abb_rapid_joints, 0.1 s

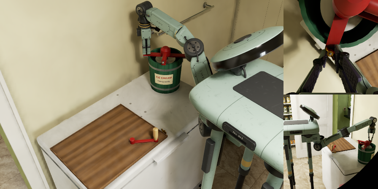R joints 32 123 -104 43 -57 106 130, 841 -95 241, 0 0 -100, -88 47 0, 18. Torso joints 612. Base. Camera -339 749 1067, 65 -44 -62, -59 -81 -4
MoveAbsJ [32.3,123.5,-103.6,43.4,-57.3,105.7,129.9], vmax, fine, tool0;
g_MoveTo 18.0;
Set_torso [611.7];
Set_base [0.0,0.0,0.0];

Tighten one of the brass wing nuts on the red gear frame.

MoveAbsJ [32.7,123.7,-103.4,43.8,-57.3,105.2,130.3], vmax, fine, tool0;
g_MoveTo 40.2;
Set_base [-0.1,0.0,0.0];
